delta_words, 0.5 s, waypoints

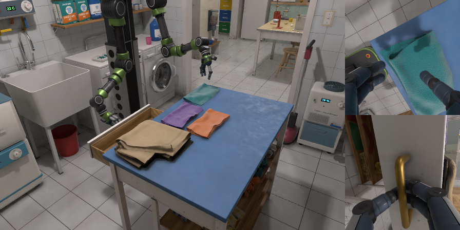R -362 867 1341, 78 30 -54, 25 -95 -18, 0, tips 0 -4 142, 12 0 142, -12 0 142. L 221 676 1692, 1 100 0, 40 0 -92, 57, tips 0 38 145, 12 -36 147, -12 -36 147. Base. Camera 1638, -2 51 86, 100 3 0

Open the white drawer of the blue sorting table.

R left 36 up 3 away 24 tipaway 1 tipleft 2t500524485i500485491m500486492 L right 0 tipaway 0 open 1t500500500i500500500m500500500 B500500500
